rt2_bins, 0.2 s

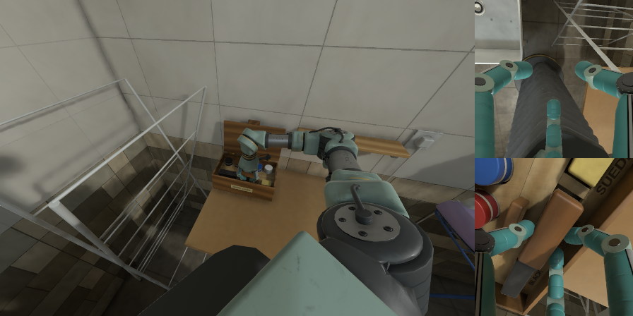R 463 -411 112, 6 -8 -99, -58 81 -10, 31, tips 0 -33 147, 16 12 145, -14 12 145. L 332 299 500, 26 0 -97, 91 -34 24, 55, tips 0 35 147, 30 -18 147, -31 -18 147. Base. Head -38 42. Camera 91 -52 702, 58 -46 -67, -61 -79 0

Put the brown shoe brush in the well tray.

0 128 128 125 128 128 128 226 128 128 128 128 128 128 128 128 128 128 128 128 128 128 128 156 128 128 128 128 128 128 128 128 128 128 128 128 128 128
